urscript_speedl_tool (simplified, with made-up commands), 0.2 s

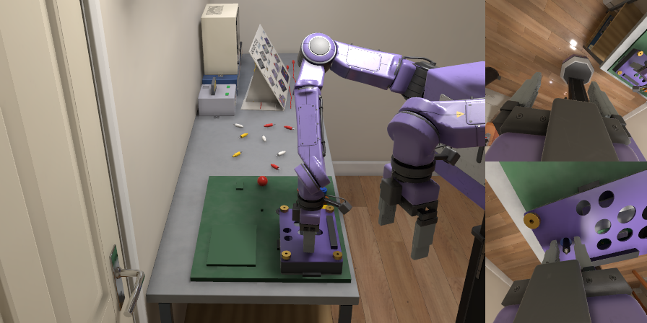R 154 904 1163, 0 100 0, 15 0 99, 32. L 267 591 780, 0 100 0, -32 0 95, 94. Base. Camera 982, -1 49 87, 100 2 0

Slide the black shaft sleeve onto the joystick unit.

right: speedl(in_tool([0.003, 0.004, -0.079, 0.00, 0.00, 0.00]), a=5)
right: rq_move(169)
left: speedl(in_tool([0.000, 0.000, 0.000, 0.00, 0.00, 0.00]), a=5)
left: rq_move(0)
set_base([0.000, 0.000, 0.00])
